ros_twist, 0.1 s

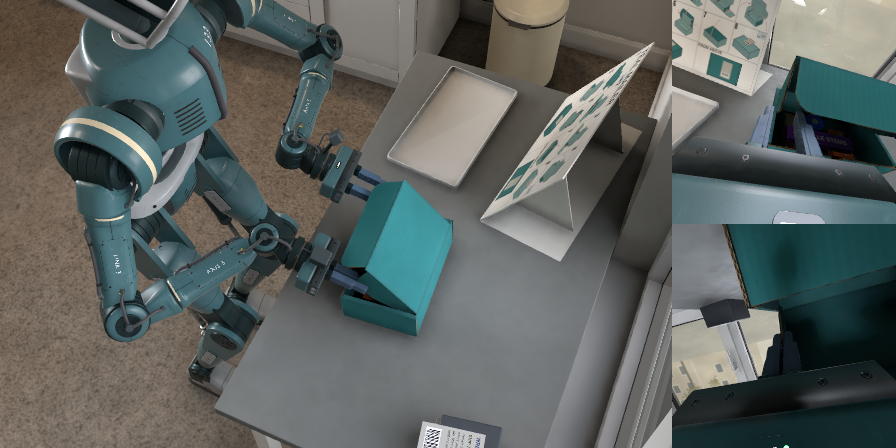R 488 -158 904, 97 -4 -26, 5 100 3, 2. L 458 58 911, 96 -3 -27, -2 -100 3, 29. Base. Camera 793 -904 2322, -24 51 -83, 94 35 -5

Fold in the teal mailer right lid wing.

right_twist: {linear: {x: 0.000, y: 0.000, z: 0.000}, angular: {x: 0.00, y: 0.00, z: 0.00}}
right_gripper: {position: 0.000}
left_twist: {linear: {x: -0.053, y: 0.047, z: 0.082}, angular: {x: 0.51, y: 0.65, z: -0.87}}
left_gripper: {position: 0.069}
cmd_vel: {linear: {x: 0.000, y: 0.000}, angular: {z: 0.00}}
